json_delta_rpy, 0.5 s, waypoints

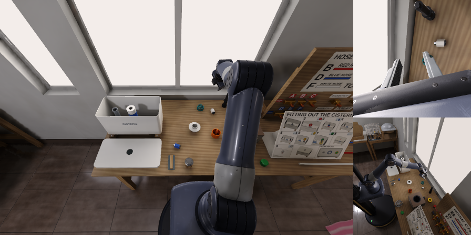R 739 -110 251, 48 -13 -87, -83 -39 -40, 46. Base. Camera 18 153 802, 63 0 -78, 0 -100 0

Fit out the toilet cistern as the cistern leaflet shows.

{"arm": {"position": {"x": 26.2, "y": -108.2, "z": -26.3}, "rotation": {"roll": -18.3, "pitch": 15.6, "yaw": 28.5}}, "base": {"forward": 0.1, "left": 0.3, "turn_left": 0.0}}
